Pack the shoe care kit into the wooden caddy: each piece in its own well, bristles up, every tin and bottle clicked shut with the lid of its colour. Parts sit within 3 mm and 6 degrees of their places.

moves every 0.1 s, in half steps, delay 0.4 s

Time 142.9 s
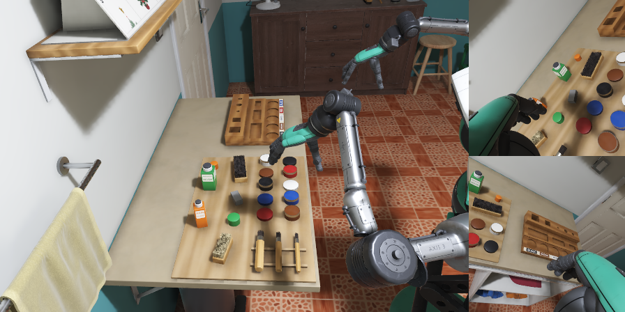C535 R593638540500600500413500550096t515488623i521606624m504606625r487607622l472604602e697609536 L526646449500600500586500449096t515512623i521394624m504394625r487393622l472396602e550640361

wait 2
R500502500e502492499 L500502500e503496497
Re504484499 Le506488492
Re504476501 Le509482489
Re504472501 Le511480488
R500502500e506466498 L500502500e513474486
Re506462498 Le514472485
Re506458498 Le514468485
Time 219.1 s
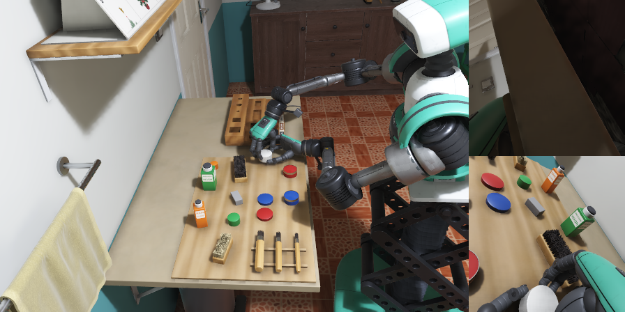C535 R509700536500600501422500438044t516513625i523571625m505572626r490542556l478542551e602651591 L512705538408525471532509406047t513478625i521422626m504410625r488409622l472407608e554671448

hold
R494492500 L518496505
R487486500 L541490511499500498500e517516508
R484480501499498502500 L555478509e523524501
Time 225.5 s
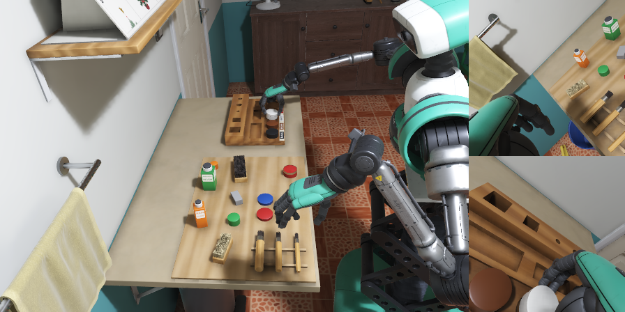C535 R522700611489599504403489522044t516513625i524571625m505572626r490543555l478542550e634638604 L523646397500600501596501471041t516478624i521433625m504410625r488409622l473408608e594661363

R496508501496500487500
R492508502498500486500e474506497
R494506502499500490500
R496502499498500494500
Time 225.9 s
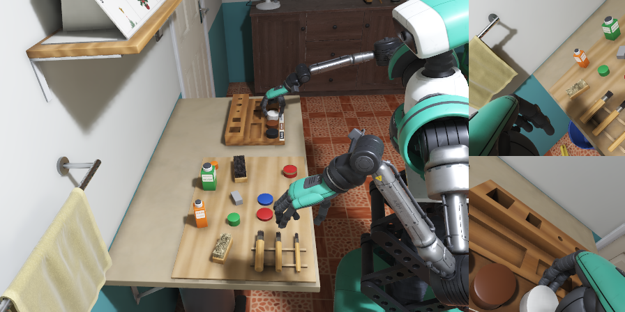C535 R523701611491600504403491522044t516513625i524571626m505572626r490543555l478542550e634638604 L523646397500600501596501471041t516478624i521433625m504410625r488409622l473408608e594661363

hold
R500502500
L500498500
Rt501521497i498490498m501489497
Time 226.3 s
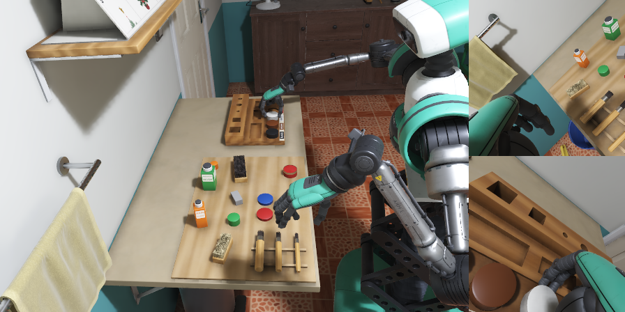C535 R522702611499600502402499522044t516513625i524571625m505572626r490543555l478542550e630640603 L523647397500600501596501471041t516478624i521433625m504410625r488409622l473408608e594661363

Rt500507499i499497499m500496499
R500504500t500499500i500501500m500501500
Rt500499500m499501500
Rt500499500i500502500m500502500
Rt500498500i500502500m500502500
Rt500496500i500507500m500507500r500499501l500499501
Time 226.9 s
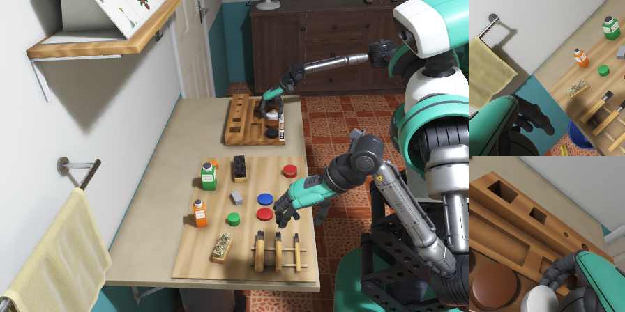C535 R522702611499600502402499522046t516511624i523572625m506573626r490543555l478542550e630640603 L523646397500600501596501471041t516478624i521433625m504410625r488409622l473408608e594661363

R500498500t500492500i500513500m500512500r500499502l501497503
R500492500t500495500i500511500m500510499r500498506l500499504
R499474496t499500500r500499504l500499503
R498458486t499503500r500499507l501500506
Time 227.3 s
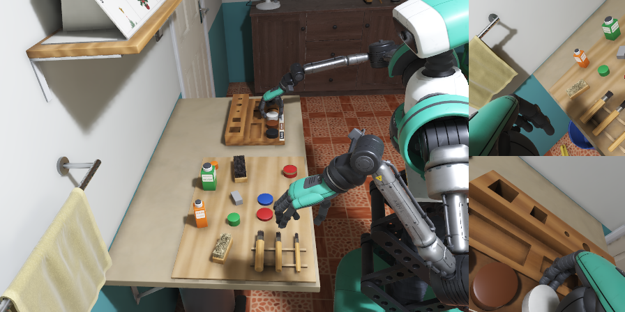C535 R522703611499600502402499522052t516509624i524575626m506576626r490543556l478542551e630640603 L523646397500600501596501471041t516478624i521433625m504410625r488409622l473408608e594661363

R495466454m501501500
R491484421500502500500t500502500r500499505
R488496401r500500502l500500502
R486500396499502498500
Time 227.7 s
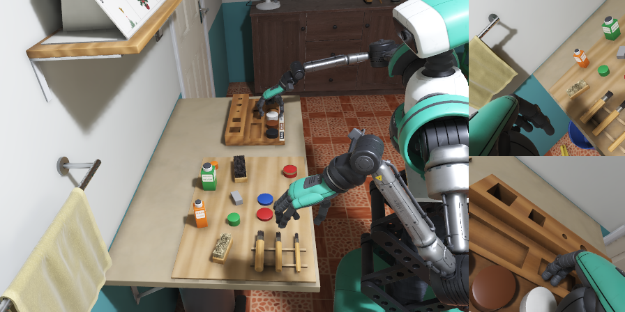C535 R521698609499600502402499522065t515505624i524586626m506586625r490541561l478540555e630639603 L523646397500600501596501471041t516478624i521433625m504410625r488409622l473408608e594661363

R485502394499504498500
R485504394
R487504393500502500500e456524486
R487504393500502500500
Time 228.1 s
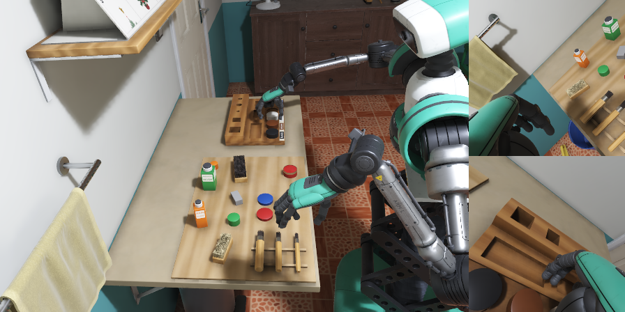C535 R519696591499600502403499523064t515507624i524586626m507586625r490541566l479539559e627641602 L523646397500600501596501471041t516478624i521433625m504410625r488409622l473408608e594661363

R485502394500504500500
R485502394
R487502393498502499500
R488502395499502498500
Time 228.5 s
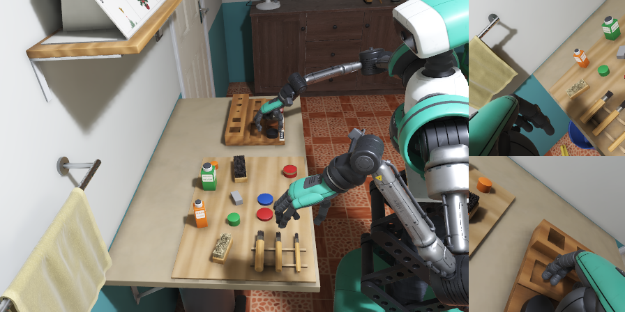C535 R516697568499600502403499526064t515507624i524586626m507586625r490541566l479539560e618647599 L523646397500600501596501471041t516478624i521433625m504410625r488409622l473408608e594661363

R486502396500504500500e436526452
R485502394e437522448
R487502393500502500500e437522442
R487504393500502500500e439522435
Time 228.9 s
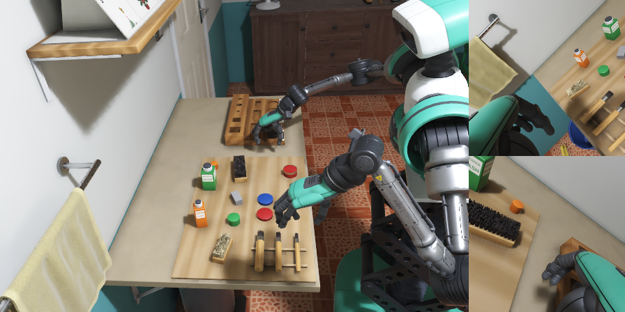C535 R513697545500600501404500528064t515507624i524586626m507586625r490541566l479539560e605655591 L523646397500600501596501471041t516478624i521433625m504410625r488409622l473408608e594661363

R485504394500504500500e440518430
R485502394
R487502393500502500500
R488502395498504501500
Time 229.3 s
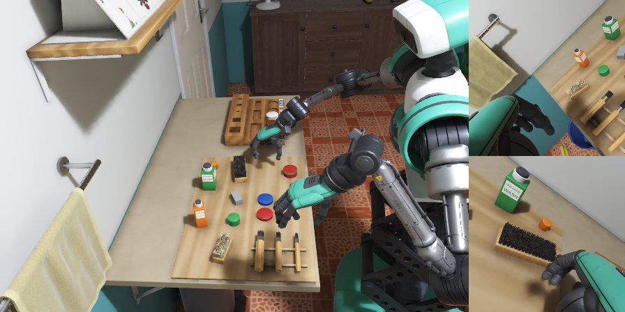C535 R510698523500600502405499530064t515507624i524586626m507586625r490541566l479539560e591659579 L523646397500600501596501471041t516478624i521433625m504410625r488409622l473408608e594661363

R489502399
R489502407500502500500e464496421
R491502426500502500500e472492435
R492500446e482494453
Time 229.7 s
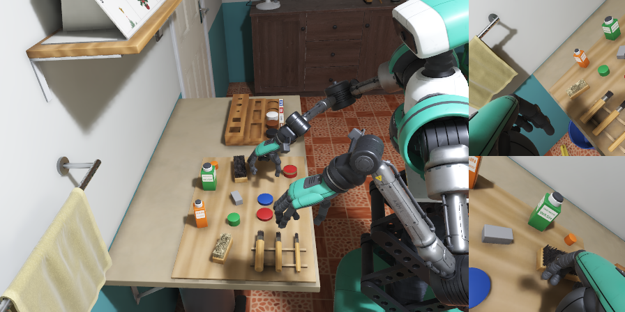C535 R507699497500600501406499533064t515507624i524586626m507586625r490541566l479539560e580662562 L523646397500600501596501471041t516478624i521433625m504410625r488409622l473408608e594661363

R498500471
hold
hold
hold
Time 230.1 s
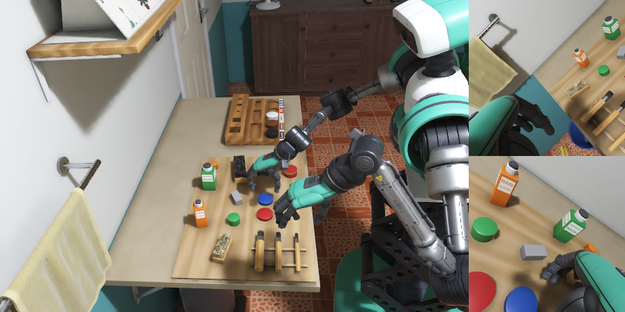C535 R505699484500600501406500534064t515507624i524586626m507586625r490541566l479539560e574662548 L523646397500600501596501471041t516478624i521433625m504410625r488409622l473408608e594661363

R500516500
R500532500
R499538502500502500500
R499534504
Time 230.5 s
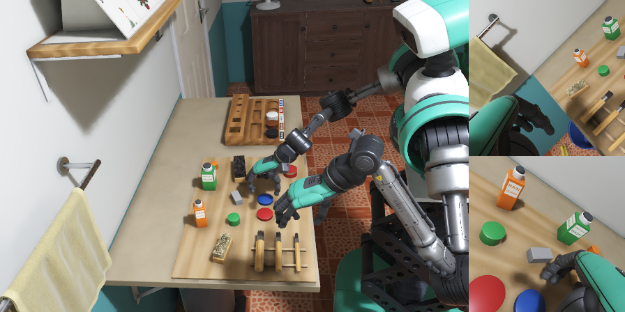C535 R505699482500600501406499534064t515507624i524586626m507586625r490541566l479539560e574662547 L523646397500600501596501471041t516478624i521433625m504410625r488409622l473408608e594661363

R502522499
hold
hold
hold
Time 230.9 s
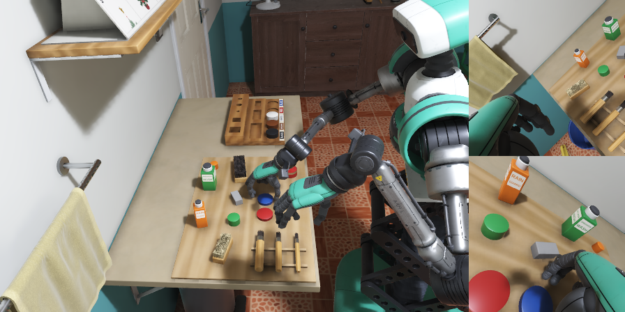C535 R505706483500600501406500535064t515507624i524586626m507586625r490541566l479539560e575664546 L523646397500600501596501471041t516478624i521433625m504410625r488409622l473408608e594661363

Rt500502500i500498500m500497500
Rt500505500i500496500m500495500
hold
Ri500495500m500495500
Rt500505500i500495500m500495500
Ri500495500m500495500
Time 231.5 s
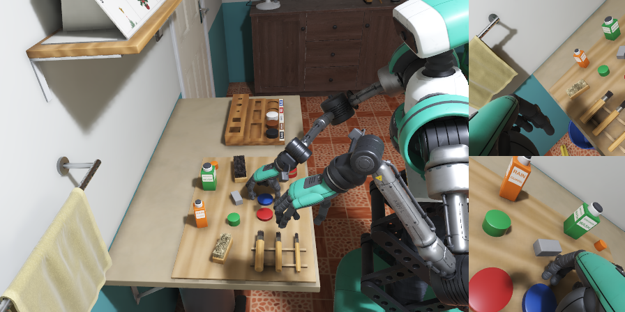C535 R505707483499600501406499535062t515508624i524585626m506585625r490541566l479539560e576664546 L523646397500600501596501471041t516478624i521433625m504410625r488409622l473408608e594661363

Rt500504500i500495500m500495500
Rt500504500i500495500m500495500
Rt500504500i500495500m500496500
Rt500505500i500494500m500499500
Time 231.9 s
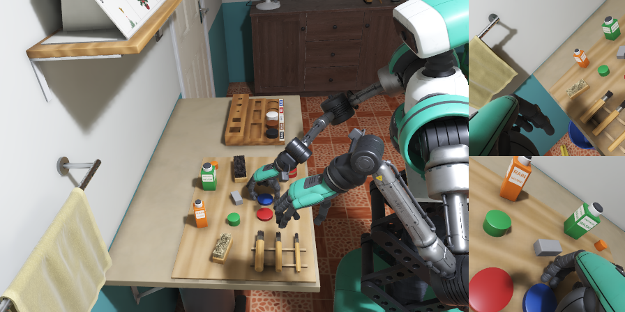C535 R505707482500600501406499535052t515512624i524580626m506578625r490541566l479539560e576664546 L523646397500600501596501471041t516478624i521433625m504410625r488409622l473408608e594661363

Rt501500500i500494500m500501500
R501504502t500501500i500499500m500499500
Rt500507499i499497499m500496499r500500499l500500499
Rt501514499i499494499m500494499r500500497l500500497
R501500502t501518497i499492498m500493498l501500497
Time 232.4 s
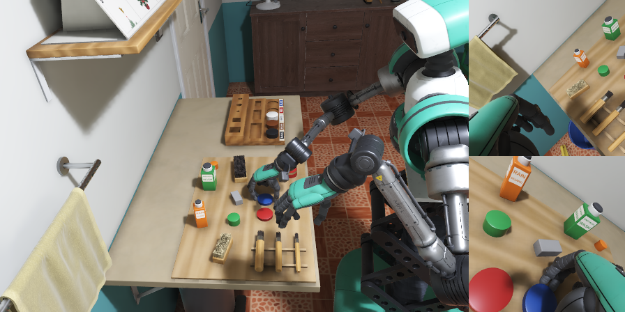C535 R505707482499600501406499535048t515513625i524575626m506576625r490541566l479539560e576664546 L523646397500600501596501471041t516478624i521433625m504410625r488409622l473408608e594661363

R501480502t501517498r500500497
R504458501i499491498m500492498r500500497l501501498
R522450498500492500500i499491499l501501498
R546458495500484500500r500500497l500500498e503492530
R571480494500474500500l500500498
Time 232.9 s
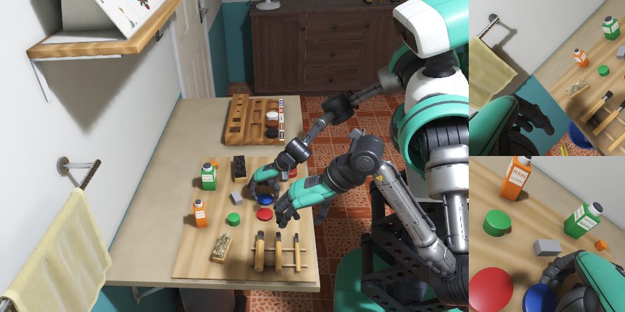C535 R505705483500600501406499535045t515515624i524575625m506575625r490541563l479539557e575664546 L523646397500600501596501471041t516478624i521433625m504410625r488409622l473408608e594661363

R583498492500470500500r500501497l500500498
R575506492500474500500
R557504494499480498500r500501497l500501498
R530502495499488498500
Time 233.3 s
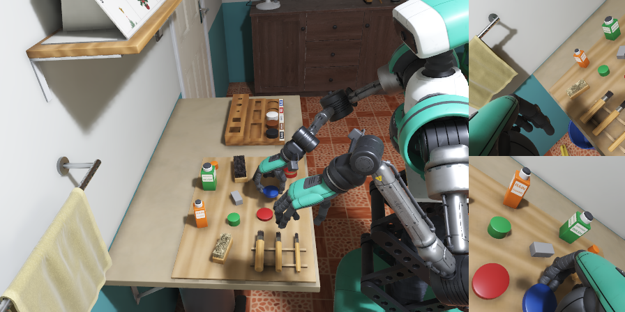C535 R514697482499600501403499524045t515515624i524575625m506574625r490541560l479540554e576663552 L523646397500600501596501471041t516478624i521433625m504410625r488409622l473408608e594661363

R510502499
Rr500501499l500501499
R500500500
R500500500
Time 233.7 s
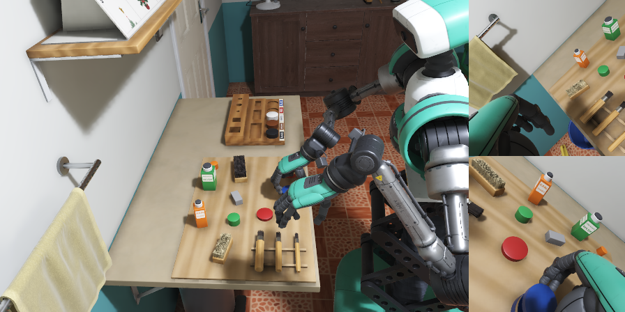C535 R526698480499600500400499509045t515515624i524575625m506574625r490542557l478541552e581666558 L523646397500600501596501471041t516478624i521433625m504410625r488409622l473408608e594661363

R499508498501500498500
R499516498
R500516500501500498500
R501512502
R500510500
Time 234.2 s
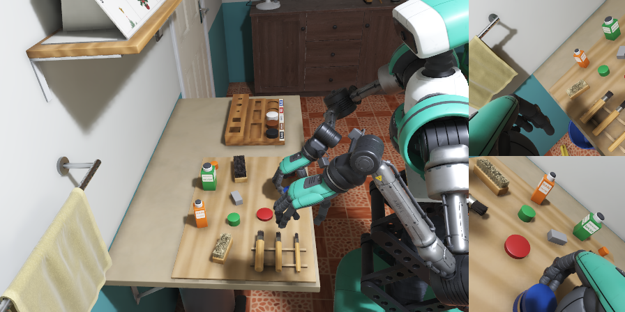C535 R526699481499600501400499509045t515515624i524575625m506574625r490542556l478542551e581666558 L523646397500600501596501471041t516478624i521433625m504410625r488409622l473408608e594661363

R500508500e499496502
hold
R500502500
hold
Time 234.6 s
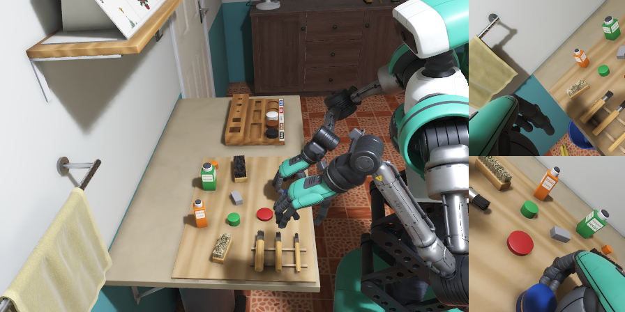C535 R526702480501600502400501509045t515515624i524575625m506574625r490542556l478542551e581667557 L523646397500600501596501471041t516478624i521433625m504410625r488409622l473408608e594661363

hold
Rt500512498i499494499m500495499
Rt500504500i500498500m500498500
Rt500499500i500501500m500501500
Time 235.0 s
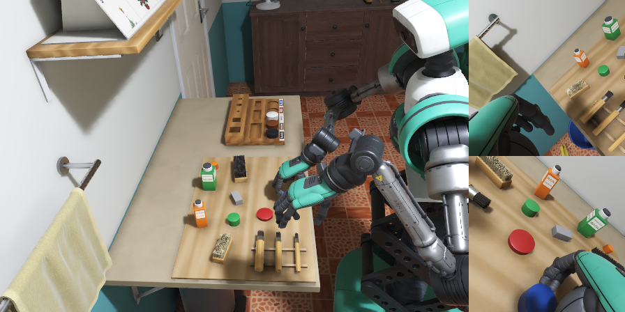C535 R526703480501600501400501509046t515514624i524575626m506575625r490542556l478542551e581666558 L523646397500600501596501471041t516478624i521433625m504410625r488409622l473408608e594661363

R502502499t500499500
Rt500499500i500502500m500502500
Rt500498500i500503500m500503500
Rt500495500i500508500m500507500r500499501l500499501
R500494500m500508500r500497503l500500503
R504482501t500498500r500498506l500499504
R508472500501500496500l501497504
R522476498499500488500l501498505
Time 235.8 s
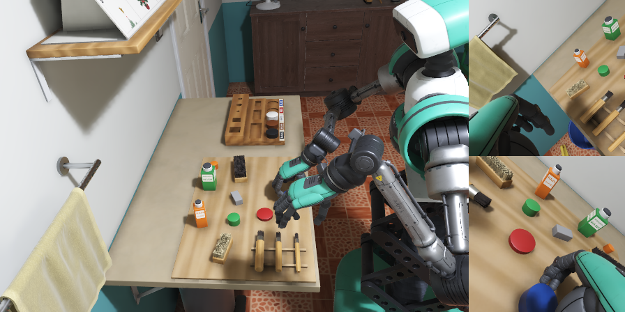C535 R526703480501600501400501509051t515512625i524578626m506577625r490542556l478542551e581666558 L523646397500600501596501471041t516478624i521433625m504410625r488409622l473408608e594661363

R536486496498500480500r500500502l500500503
R539496497498500480500r500500502l500501503
R529502498498500486500r500500502l500500502
R514514498r500500502
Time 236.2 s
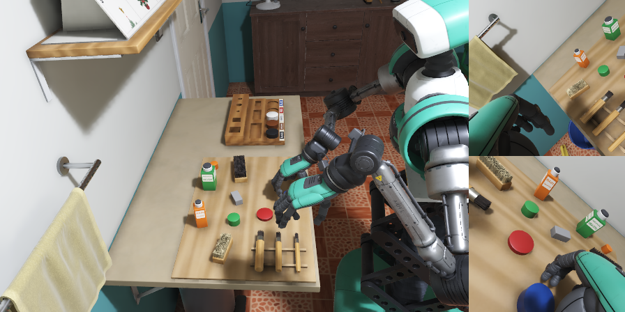C535 R528699480503600502400503509061t515509624i524584626m506584625r490540562l478539555e580665557 L523646397500600501596501471041t516478624i521433625m504410625r488409622l473408608e594661363

R504522499r500500502
R502532501
R504540501i500501500l501500500
R504540501
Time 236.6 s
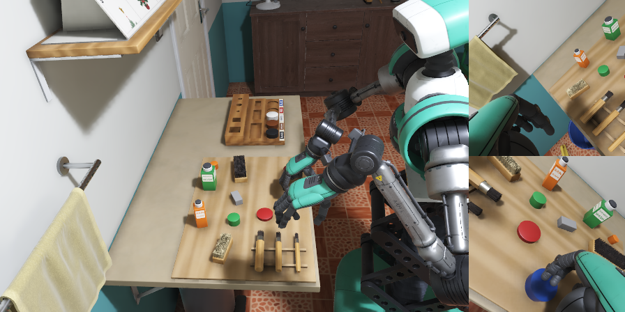C535 R535699479514599500401514509060t515509624i524584625m506584625r490540564l478539559e581667557 L523646397500600501596501471041t516478624i521433625m504410625r488409622l473408608e594661363

R506534500m501503502
R507510502i500503502
R502488501i500504502m501504503e489490497
R490488503501500496500
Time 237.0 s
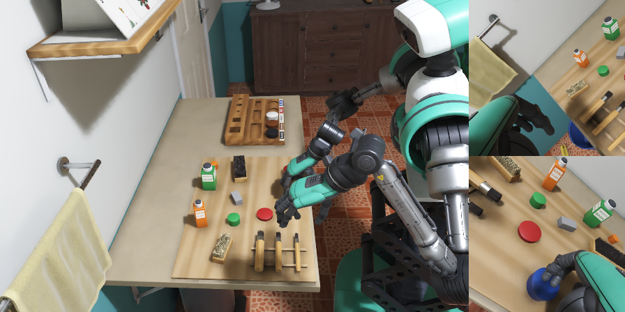C535 R534699479510599499401511509058t515509624i523582624m506582624r490540566l479539560e582667557 L523646397499600501596501471041t516478624i521433625m504410625r488409622l473408608e594661363

R478494502502500506500
R470504505502500514500i500499500m500499499
R466508504501498518500m500498499
R472512504501500516500i500498499
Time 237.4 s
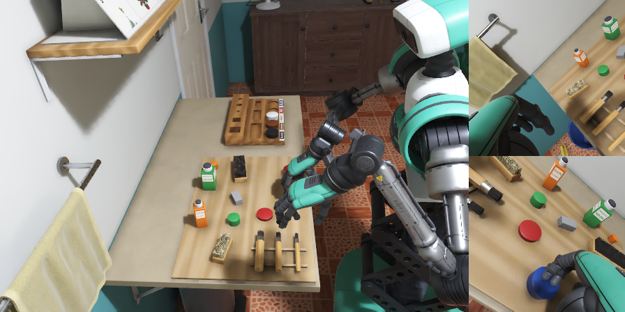C535 R535698479513599500401513509062t515509625i524586626m507586626r490540566l479539559e580666557 L523647397500600501596501471041t516478624i521433625m504410625r488409622l473408608e594661363

R482516501501500510500
R492520500
R498522501
hold
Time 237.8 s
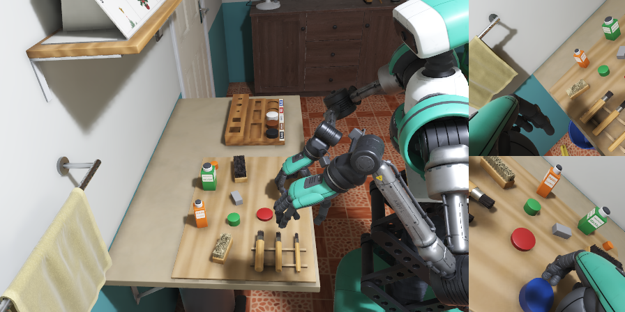C535 R528699480503600501400503509061t515509624i523585626m507585626r490540566l479539559e581666558 L523646397499600501596501471041t516478624i521433625m504410625r488409622l473408608e594661363

R502506499
hold
hold
Rt500502500i500497501m500497500
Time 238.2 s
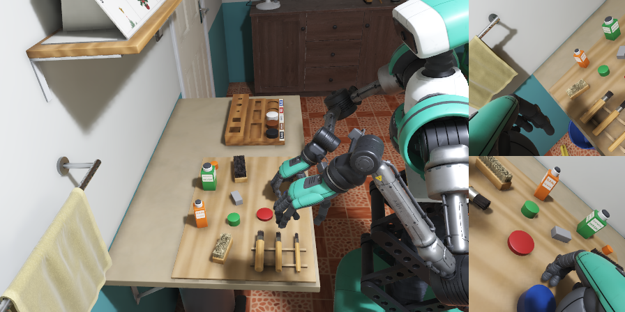C535 R526703480500600501400500509060t515509624i523584625m507584626r490540566l479539559e581667558 L523646397500600501596501471041t516478624i521433625m504410625r488409622l473408608e594661363

Rt500505500i500495501m500495500
Ri500495500m500495500
Rt500504500i500495500m500494500
Rt500504500i500495500m500494500
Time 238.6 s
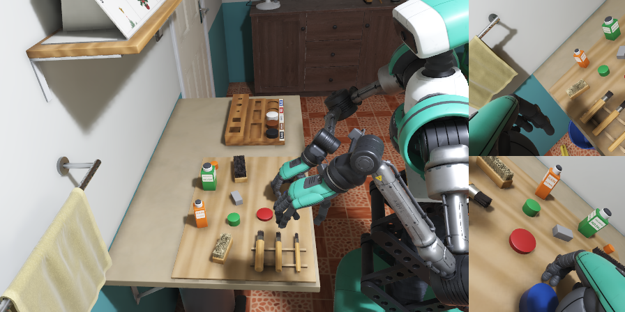C535 R526703480500600501400500509060t515509625i523584625m507584626r490540566l479539559e582667558 L523646397500600501596501471041t516478624i521433625m504410625r488409622l473408608e594661363

Rt500504500i500495500m500494500
Rt500499500i500498500m500499500
Rt501506499i500497499m500497499
Rt501512499i500495499m500495498r500500497l500500497
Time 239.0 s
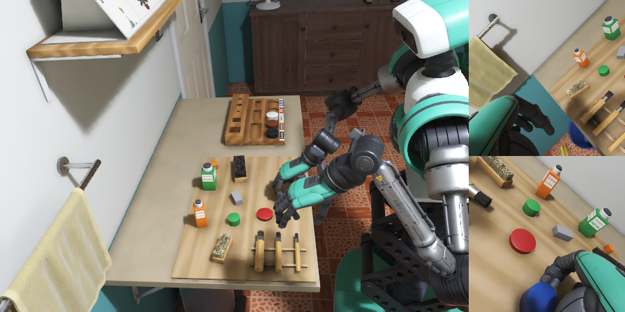C535 R526703480500600501400500509048t515514625i523577626m507576626r490540566l479539559e582667558 L523646397500600501596501471041t516478624i521433625m504410625r488409622l473408608e594661363

Rt501517498i500493499m499493498
R500498500i499493499r500500497
R500490500t501517498i499491499m500491498r500500497l501501498
R500480500r500500497l501501498
R500478500l501501498
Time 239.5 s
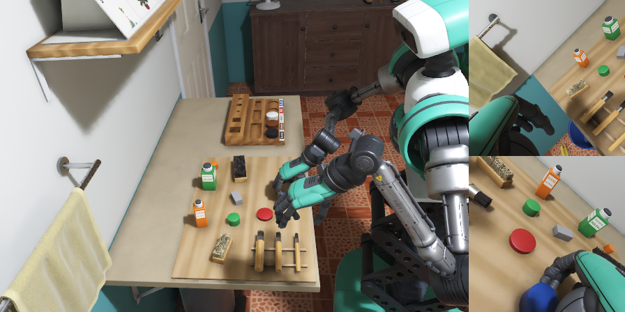C535 R526703480500600501400500509046t515514624i524576625m507575625r490540564l479539558e582667558 L523646397500600501596501471041t516478624i521433625m504410625r488409622l473408608e594661363

R500480500r500500497l500500498
R500486500
Rr500501497l500500498
hold
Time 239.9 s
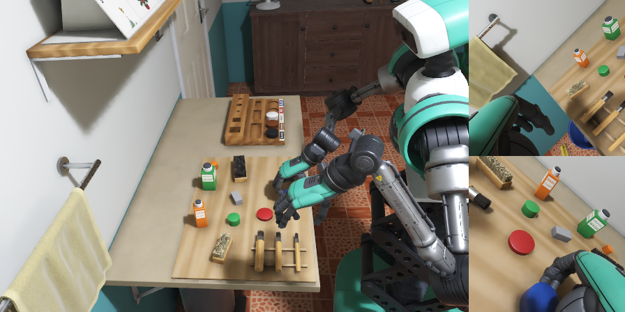C535 R526701480500600501400500509045t515515625i524575626m506575625r490540561l479540555e581666558 L523646397500600501596501471041t516478624i521433625m504410625r488409622l473408608e594661363

hold
R500486513r499501499l500501499
R500476529500502500500e502486527
R501476560501504502500e515484550
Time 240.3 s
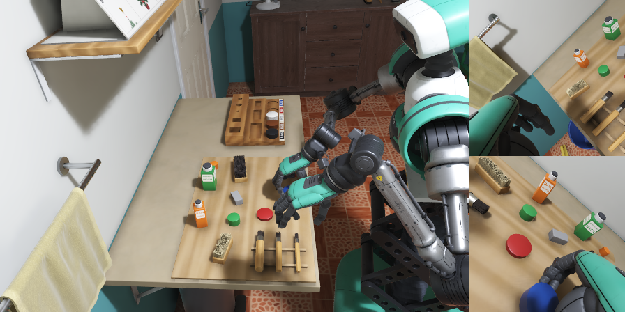C535 R526699480500600501400500509045t515515625i524575626m507575625r491540558l479540553e581666557 L523646397500600501596501471041t516478624i521433625m504410625r488409622l473408608e594661363

R501484587501506502500r500502499l500501499e533486569
R500488604501508502500e546486578
R501490608500508500500e552482578
R501490608500508500500e556480575
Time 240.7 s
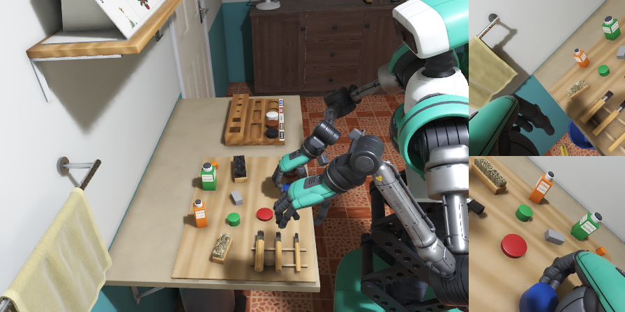C535 R526696484500600501400500510045t515515625i524575626m507574625r490541557l478541552e582664563 L523646397500600501596501471041t516478624i521433625m504410625r488409622l473408608e594661363

R501488608501508502500e560476570
R501488608501506502500e564472567
R501488608501506502500e566468560
R501492608502508501500e566466554
